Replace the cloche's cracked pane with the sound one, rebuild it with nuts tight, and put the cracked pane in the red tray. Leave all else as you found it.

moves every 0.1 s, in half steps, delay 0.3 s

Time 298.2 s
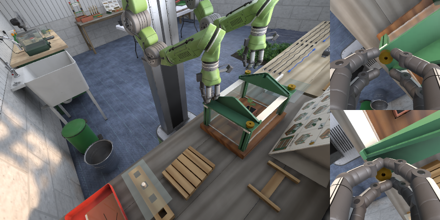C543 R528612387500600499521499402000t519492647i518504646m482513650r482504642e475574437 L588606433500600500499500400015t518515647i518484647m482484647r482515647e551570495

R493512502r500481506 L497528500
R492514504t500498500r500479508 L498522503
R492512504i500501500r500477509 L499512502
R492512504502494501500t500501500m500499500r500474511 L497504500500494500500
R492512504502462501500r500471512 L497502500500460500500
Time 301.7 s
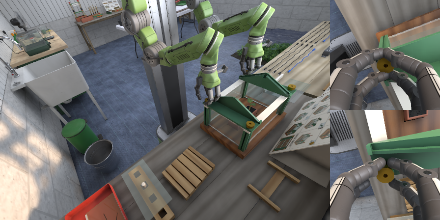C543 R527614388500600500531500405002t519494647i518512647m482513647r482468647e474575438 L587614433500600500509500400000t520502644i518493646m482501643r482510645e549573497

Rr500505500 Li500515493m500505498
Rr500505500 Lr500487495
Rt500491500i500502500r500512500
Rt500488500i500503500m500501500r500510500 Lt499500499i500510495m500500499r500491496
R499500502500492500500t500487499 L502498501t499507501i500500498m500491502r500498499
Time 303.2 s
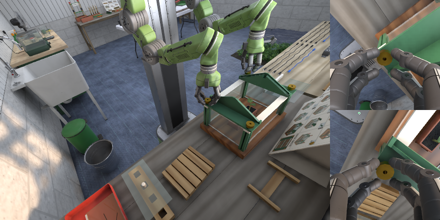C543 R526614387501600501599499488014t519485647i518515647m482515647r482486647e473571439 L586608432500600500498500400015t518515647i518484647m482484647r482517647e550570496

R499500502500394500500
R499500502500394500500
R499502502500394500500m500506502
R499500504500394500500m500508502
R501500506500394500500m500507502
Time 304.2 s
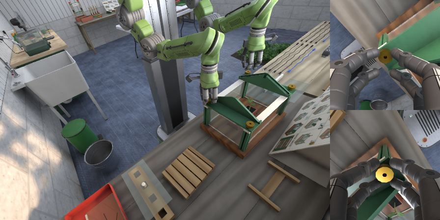C543 R527614388500600501479499598014t519485647i518515647m482517647r482486647e472564440 L587607433500600500499500400015t518515647i518484647m482484647r482516647e550569496

R497498500500394500500t500505500i500495500m500493499r500505500
R499498502500400500500t500505500i500495500r500505500
R500500503500436500500t500505500i500495500m500495500r500505500
Rt500505500i500495500m500501500r500499500
R499502504500496500500t500505500i500495500m500501500
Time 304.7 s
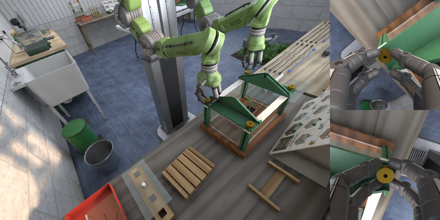C543 R527614387500600500409500541006t519489647i518511647m482512647r482490647e472560440 L587607432500600500498500400015t518515647i518484647m482484647r482516647e550569496

R499502504500506500500t500501499i500497498m500495498r500505498
R499502504500542500500t500504497i500492496m500489496r500510496e500486500 Le500502500
R500502503502582501500t500507495i500488493m500485494r500514494
R499500502502604501500t500506497i500490496m500489496r500510496
R498500503500608500500t500507497i500490496m500489496r500510496
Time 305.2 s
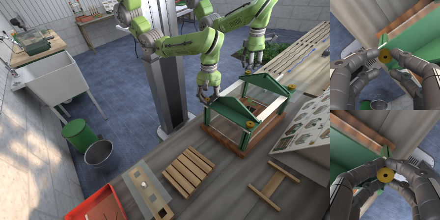C543 R527614387500600500409500540000t519493646i518507646m482510646r482493646e471559440 L587607433500600500499500400015t518515647i518484647m482484647r482516647e550569496

R499498504499608502500t500508497i500490496m500488495r500510496
R500498503499608502500r500508496
R500498500500608500500t499507497i500494497m500490495r500505497
R500498500500608500500t499509496i500493496m500488494r500506497
R500498500500608500500t499510496m500486494r500506497
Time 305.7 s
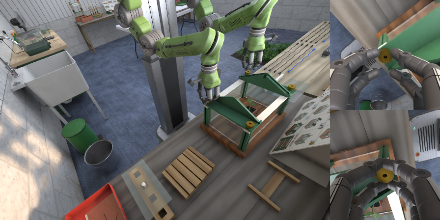C543 R527614388500600500478500598000t519493646i518501644m482508646r482499644e472562440 L587607433500600500499500400015t518515647i518484647m482484647r482516647e550569496

R500498500500608500500
R499496502500608500500
R499498502499610502500
R500502500499612504500t500514494r500505496
R502502501502610504500i500493497m500483493
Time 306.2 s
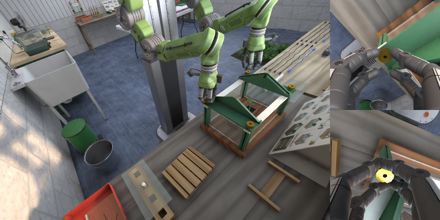C543 R527614388502600501565498576000t519489648i518499644m482511647r482502644e472567440 L587606433500600500499500400015t518515647i518484647m482484647r482516647e550569496

R499502502500610503500t500511495
R499502502500612503500
R500504500500612500500i500496498r500503499
R500504500500610500500
R498504499500610500500m500478491
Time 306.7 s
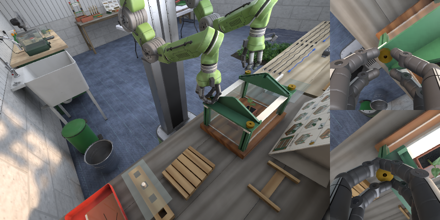C543 R527613388500600500600500490000t519488648i518495642m482513648r482505641e473571439 L587606433500600500499500400015t518515647i518484647m482484647r482516647e550569496

R498506499502610501500
R495506503502610501500
R493506505502602501500r500499501
R494504508500566500500
hold
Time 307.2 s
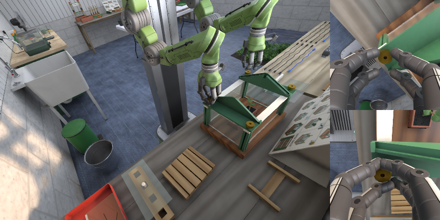C543 R527613387500600500548500413000t519492647i518500643m482515649r482506640e474574438 L587607432500600500499500400015t518515647i518484647m482484647r482516647e550569496

hold
hold
hold
hold
hold
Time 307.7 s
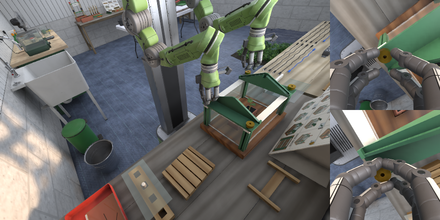C543 R527613387500600499521499402000t519492647i518502644m482515649r482506640e474575438 L587607432500600500498500400015t518515647i518484647m482484647r482516647e550569496

L499498504
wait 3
Rt499510496i500493497m500481492r500498502 L503498502500490500500t500506500i500495500m500495500r500505500
R497502508t499503497i500501499m500488494r500490504 L512498504500478500500t500508500i500493500m500493500r500507500
Rt499496499i500510502m500497497r500482506 L525500504500460500500
Rt500493499i500513502m500501497r500479506 L536500506500442500500
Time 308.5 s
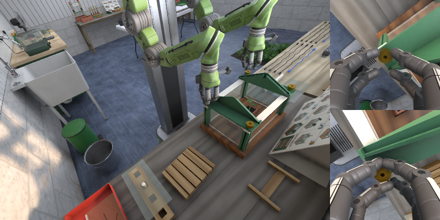C543 R527613387500600499521499402000t519492647i518502644m482515649r482506640e474575438 L587606433500600500501500400017t518516647i518483647m482483647r482517647e550569496

R498494509i500512503r500479508 L548498507500424500500
R498486509t499495500m500501499r500476508 L554498509500414500500
R499476507r500478507 L555502511500410500500
R500470503t499500500r500489503 L554508512501410498500
R500472500t500501500r500501500 L554516515500410497500
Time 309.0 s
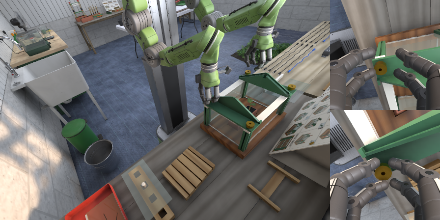C543 R527612387500600500521500402014t519484646i518515647m482515646r482489646e474575438 L597606434499600500554500416030t518523647i518477647m482477647r482523647e554566493

R498480499t500497500i500504500m500504500r500502499 L552522518500408497500
R496490489500492500500t501491501i500510500m500510501r500496499 L548532523498408499500
R493496477500478500500t500491500i500509500r500494499 L546536526498410499500
R490498451500458500500m500506500 L543544529501410498500
R485500429500438500500 L542548534501410498500
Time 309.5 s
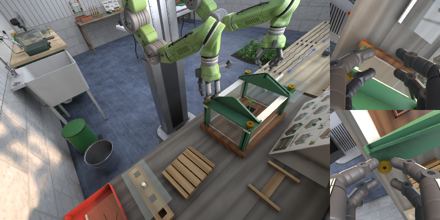C543 R527606386500600500523500403022t518481647i518519647m482519646r482480647e475571437 L611612438499600500598501482030t518523647i518477647m482477647r482523647e559564492

R480502410500422500500 L544550532500410497500
R472506404500412500500 L542552534500408497500
R460514409498408499500 L542550534501408498500
R451520417498406499500 L542550534500410500500
R442528428497406500500 L542550534498410499500
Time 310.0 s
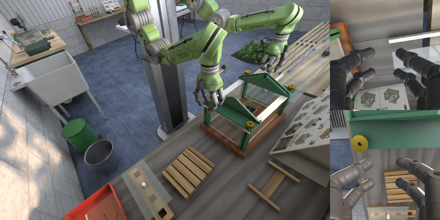C543 R523607368500600501572501431034t518475646i518525647m482525646r482475647e480568427 L623624446500600500580500560030t518523647i518477647m482477647r482523647e562566492

R436534436497406500500 L541550535500410497500
R432538441498406499500 L542550534500408497500
R432536438498406499500 L544550532500410497500
R432538438497406500500 L542548531501414498500
R432538438497406500500 L536544529501420498500
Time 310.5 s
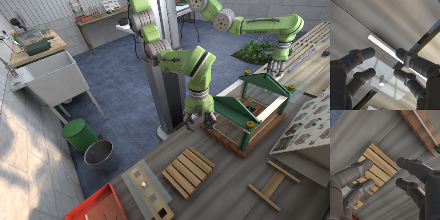C543 R508615349500600501600500508034t518475646i518525647m482525646r482475647e478566418 L635638454499600500510500599030t518523647i518477647m482477647r482523647e569566492

R433538439497406500500 L530536524500432497500
R433538439497406500500 L522528520498448499500
R429538441497406500500 L517518514498464499500
R427538444497406500500 L511510509500478497500
R420540452497406500500 L502504504501490498500
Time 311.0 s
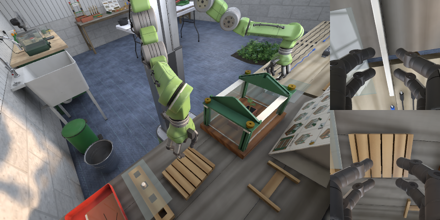C543 R491625332500600501560499580034t518475646i518525647m482525646r482475647e474563407 L644649461499600500447500585030t518523647i518477647m482477647r482523647e577565492

R414542460497406500500
R406544471497410500500 L499498502
R405542481497416500500
R416536490497428500500
R433528495499444502500
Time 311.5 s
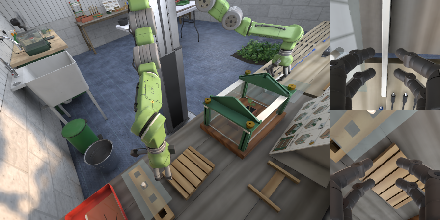C543 R470636320500600501481499598034t518475646i518525647m482525646r482475647e468559395 L646650462500600500438500579030t518523647i518477647m482477647r482523647e578565491

R453520498499462502500
R472510500499476502500
R489504501
R498500503
hold
